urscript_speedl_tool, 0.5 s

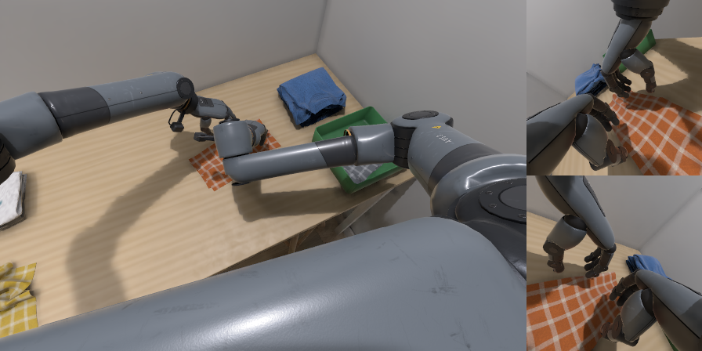R -45 600 404, 0 100 1, 33 -1 94, 40, tips 17 19 124, 26 75 125, 6 75 125, -15 75 121. L -134 599 461, 1 100 0, -93 1 -38, 38, tips 17 -20 123, 26 -74 125, 6 -74 125, -15 -74 121. Base. Camera 666, 0 89 46, 100 0 0

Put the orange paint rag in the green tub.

speedl(in_tool([0.025, -0.019, 0.027, 0.00, 0.01, 0.31]), a=5) # right
rq_move(149) # right
set_thumb([0.000, 0.000, 0.000]) # right
set_index([0.000, 0.000, 0.000]) # right
set_middle([0.000, 0.000, 0.000]) # right
set_ring([0.000, 0.000, 0.000]) # right
speedl(in_tool([-0.005, -0.027, 0.029, 0.01, 0.01, 0.33]), a=5) # left
rq_move(155) # left
set_thumb([0.000, 0.000, 0.000]) # left
set_index([0.000, 0.000, 0.000]) # left
set_middle([0.000, 0.000, 0.000]) # left
set_ring([0.000, 0.000, 0.000]) # left
set_base([0.000, 0.000, 0.000])
